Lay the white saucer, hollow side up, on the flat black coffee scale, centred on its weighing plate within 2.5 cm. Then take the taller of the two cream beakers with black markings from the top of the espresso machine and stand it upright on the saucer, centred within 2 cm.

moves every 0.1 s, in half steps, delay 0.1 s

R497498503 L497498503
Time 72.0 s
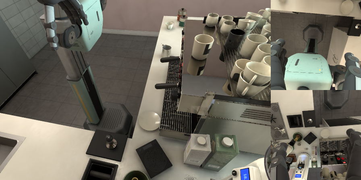C547 R447554361500600500521500598126t500425645i523574647m500574647r477574647e423509432 L476551462501600500479501402126t500576645i523426647m500426647r477426647e456512537

Rt500498499i500503499m500503499r500503499
R499498504t500490494i500510495m500510495r500510495 L499500504
Rt500481487i500520489m500520489r500520489
Rt500477482i500524484m500524484r500524484
Rt500481484i500519486m500519486r500519486
Rt500487489
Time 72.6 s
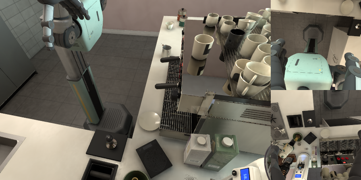C547 R447554361500600500521500598126t500402629i523599631m500599631r477599631e423509432 L476552462501600500479501402126t500576645i523426647m500426647r477426647e456512537

hold
hold
R494500503t500499500i500499500m500499500r500499500
R486508500501498507500t500504504i500495503m500495503r500495503
R475520494501498516500t500503503i500499501m500499501r500499501
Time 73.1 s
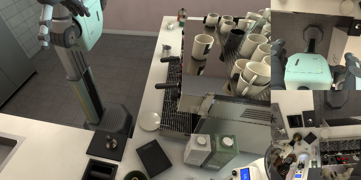C547 R446555361498600501520500598126t500398626i523598631m500598631r477598631e423509432 L476552462501600500479501402126t500576645i523426647m500426647r477426647e456512537

R462536490500496525500t500511508i500495503m500495503r500495503
R453550487501496533500t500503502i500498501m500498501r500498501e506502486
R449558485503494537500t500505504i500497502m500497502r500497502e493498484 L497498503
R448564487503494537500t500498499i500501499m500501499r500501499e492498486
R451568490501492533500e493498487
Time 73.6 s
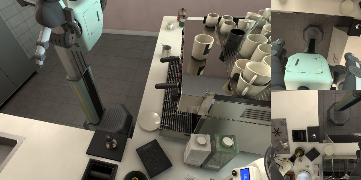C547 R432571356466594502515503599126t500404631i523595633m500595633r477595633e423509428 L476551462501600500479501402126t500576645i523426647m500426647r477426647e456512537

R456572493501492530500e497500491
R467568498500492523500e500500497
R480560503500494514500e500500500
R489556506500494508500e503500509
R493552507e504500513
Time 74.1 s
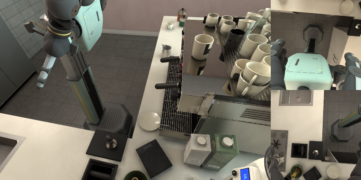C547 R426588355451587500508505600126t500403630i523595633m500595633r477595633e423509428 L476551462501600500479501402126t500576645i523426647m500426647r477426647e456512537

R499548510499496499500e501500516
R504548513500496494500e501500516
R511546514499496490500e501500516
R515548516499496487500e498500513
R524550519499496484500e497500508
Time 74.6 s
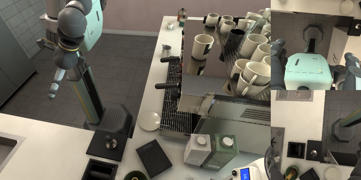C547 R429602358456590498505505600126t500403630i523595633m500595633r477595633e424509432 L476551462501600500479501402126t500576645i523426647m500426647r477426647e456512537

R531552523502498482500e499500504
R541560527502498476500e499500499
R551568529500498472500e499500493
R559572532499500470500e509502489
R566574533500500469500e527508487
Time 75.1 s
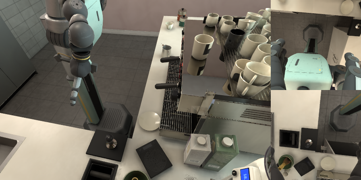C547 R441619364475597498505504600126t500403630i523595633m500595633r477595633e425509432 L476551462501600500479501402126t500576645i523426647m500426647r477426647e456512537

R570572532502500470500e543514486
R570572532502502470500e557522486
R570574529502502470500e571530486
R570574526502502473500e582538487
R569574525502502473500e591548487
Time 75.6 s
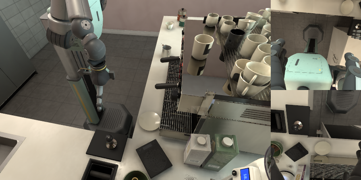C547 R461640371500600500507500600126t500403630i523595633m500595633r477595633e442516430 L476551462501600500479501402126t500576645i523426647m500426647r477426647e456512537

R568578523502502473500e592558485
R565580520502502476500e577556470
R564580516500502477500e561552459
R562584515502502479500e570566462
R558586510500502480500e578584477
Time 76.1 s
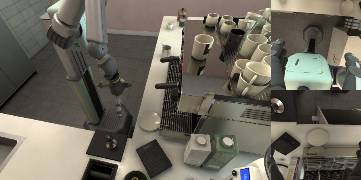C547 R480662377521598502509496600126t500403630i523595633m500595633r477595633e462532423 L476551462501600500479501402126t500576645i523426647m500426647r477426647e456512537

R558592508500502480500e585606487
R554592506502502482500e582618495
R545586503500502483500e567612493
R537576500500500486500e548596492
R523558497500500489500e534576497
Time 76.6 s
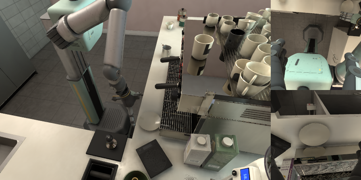C547 R495687378536593503511492599126t500403630i523595633m500595633r477595633e481559420 L476552462501600500479500402126t500576645i523426647m500426647r477426647e456512537

R511536497e518552496
R503516500
hold
R499500501499500499500
hold
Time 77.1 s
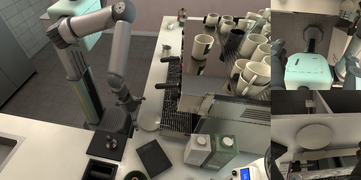C547 R496691378538592503511492599126t500403630i523595633m500595633r477595633e483566420 L476551462501600500479501402126t500576645i523426647m500426647r477426647e456512537

hold
hold
hold
R497496503
R497494506
hold
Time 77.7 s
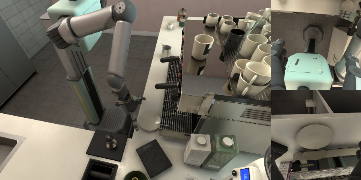C547 R495691378538592503511492599126t500403630i523595633m500595633r477595633e483566420 L476551462501600500479501402126t500576645i523426647m500426647r477426647e456512537

hold
hold
R514508500t500503502i500498501m500498501r500498501
R533520499t500506505i500494504m500494504r500494504
R551532498t500509507i500491506m500491506r500491506
R559538495t500511508i500489507m500489507r500489507
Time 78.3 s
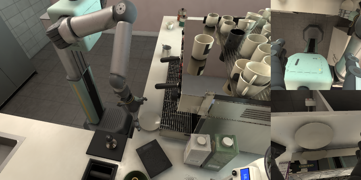C547 R500694378538592503511492599126t500406633i523592635m500592635r477592635e485569421 L476551462501600500479501402126t500576645i523426647m500426647r477426647e456512537

R554544498t500512508i500489507m500489507r500489507e515558513
R541544499t500512508i500489507m500489507r500489507e514558514
R524538502t500511507i500490506m500490506r500490506e508544506
R513530502t500511504i500490504m500490504r500490504
R504516501t500511502i500489502m500489502r500489502
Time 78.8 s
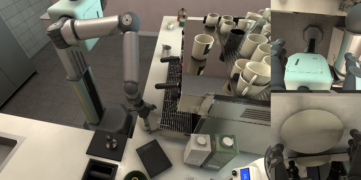C547 R512705377538593503511492599126t500421643i523576645m500576645r477576645e487581423 L476552462501600500479501402126t500576645i523426647m500426647r477426647e456512537

Rt500509502i500490501m500490501r500490501
Rt500506502i500490500m500490500r500490500
Ri500493501m500495500r500495500
Rt500500501i500492501m500501500r500496500
Rt500510504i500494502m500496501r500498501
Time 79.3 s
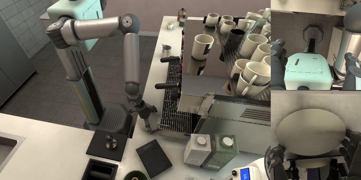C547 R513706377538592502511493599123t500424643i523567645m500564646r477562647e487581423 L476551462501600500479500402126t500576645i523426647m500426647r477426647e456512537

Rt500524507i500487503m500488502r500491502
R497502500t500538507i500479504m500480503r500484502
R497500503t500541506i500477504m500478503r500483502
Rt500540503i500477502m500475502r500487500
Ri500476502m500474502r500489500
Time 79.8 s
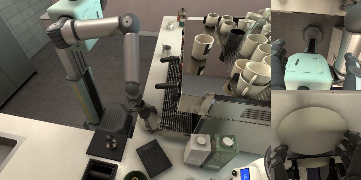C547 R513706376538592502511494599118t500429646i523564646m500564646r477552649e487581423 L476551462501600500479501402126t500576645i523426647m500426647r477426647e456512537

hold
Rr500492500
R496502504t500519503i500492501m500500501r500509500
Rt500511501i500485502m500499500r500512499
Rt500512502m500498500r500515498
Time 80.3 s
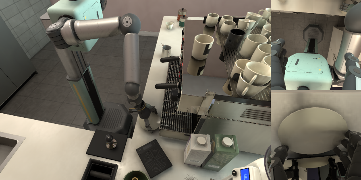C547 R513706376539592502511493599119t500431645i523567645m500567646r477551648e487581423 L476551462501600500479501402126t500576645i523426647m500426647r477426647e456512537

Rt500516503i500484503m500493501r500516497
R497500503t500519503i500486502m500491501r500508499
Rt500519504m500489502r500503501
Rm500487503r500499502
hold
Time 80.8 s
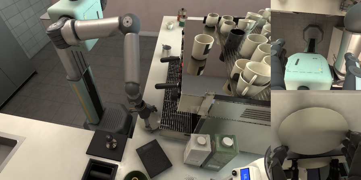C547 R513706376538592502511494599118t500431644i523566645m500566646r477567647e487581423 L476551462501600500479501402126t500576645i523426647m500426647r477426647e456512537

hold
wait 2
R496498504
R496492504
R497488503
R499480501
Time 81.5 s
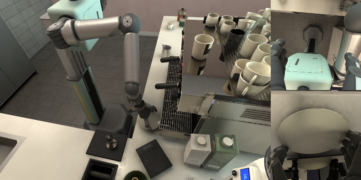C547 R513705377538592502511493599118t500431644i523566645m500566646r477566648e487580423 L476552462501600500479501402126t500576645i523426647m500426647r477426647e456512537

R497474503
R494464503
R491460503
R489466503
R490476504
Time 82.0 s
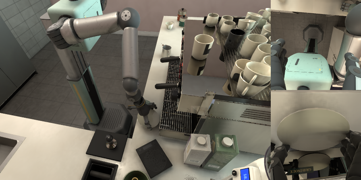C547 R511697377538592503511493599116t500431645i523566645m500565646r477566648e486574425 L476551462501600500479501402126t500576645i523426647m500426647r477426647e456512537

R494488503
R496494501
hold
hold
R489494489
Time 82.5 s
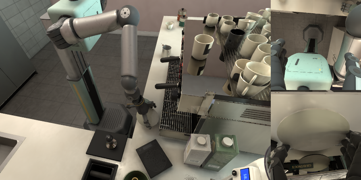C547 R511696377538592503511492599116t500431645i523566645m500565646r477566648e486573425 L476551462501600500479501402126t500576645i523426647m500426647r477426647e456512537

R478488472
R465484447
R457480430
R453476415500502500500
R454474405
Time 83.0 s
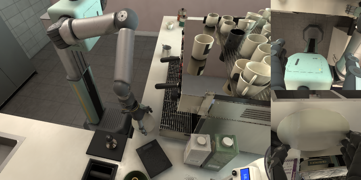C547 R502692361538592502512493599116t500431645i523566645m500565646r477566648e484573411 L476551462501600500479501402126t500576645i523426647m500426647r477426647e456512537

R463472399
R477472399
R501474398
R525480403500502500500
R546490413500504500500
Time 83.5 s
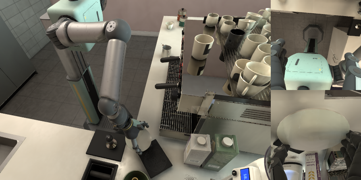C547 R501685330538592502513492599116t500431645i523566645m500565646r477566648e476574390 L476551462501600500479501402126t500576645i523426647m500426647r477426647e456512538

R560504427500506500500
R566524444500508500500
R560538461497508500500
R544542479
R526540492499502499500
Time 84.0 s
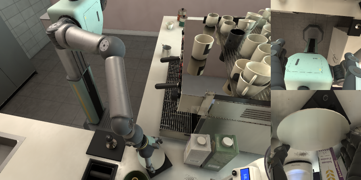C547 R516694318538593500518492598116t500431645i523566645m500565646r477566648e471586379 L476551462501600500479501402126t500576645i523426647m500426647r477426647e456512538

R508532500e496542490
R500520503499502499500e499532499
R500508506e501520504
Re497514497
hold
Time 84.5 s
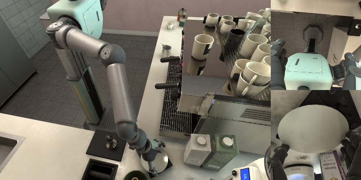C547 R517698318538592499519493598116t500431645i523566645m500565646r477566648e471592379 L476551463501600500479501402126t500576645i523426647m500426647r477426647e456512538

hold
hold
hold
hold
hold
